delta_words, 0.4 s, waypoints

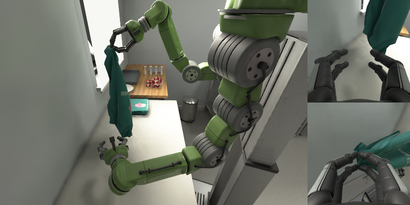R -179 143 701, -84 52 -19, 51 86 11, 0, tips 19 -8 144, 18 7 144, -18 7 144, -18 -8 145. L -189 532 483, -39 34 85, 91 -1 42, 53, tips 18 35 147, 18 -34 146, -18 -34 146, -18 34 146. Base. Camera 711, 0 53 85, 100 -1 0

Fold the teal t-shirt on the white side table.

R right 0 tipaway 0t500524485i500465475m500466476r500536476 L left 24 up 12 away 14 tipaway 3 cw 5 tipleft 2 close 3t500499500i500501500m500501500r500498501 B500500500
